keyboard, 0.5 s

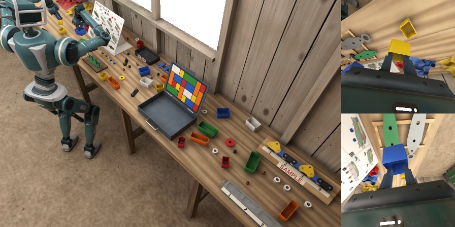R -734 1114 1826, -33 91 26, -60 1 -80, 29. L -933 1119 1976, 29 96 5, -14 -1 99, 29. Base. Camera 1274, 1 77 64, 100 -1 0

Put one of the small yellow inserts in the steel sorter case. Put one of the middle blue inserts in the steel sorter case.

R> d85 r6 s82 k3 q37 l9 z3 L> a45 r9 s82 i2 e38 j7 z3
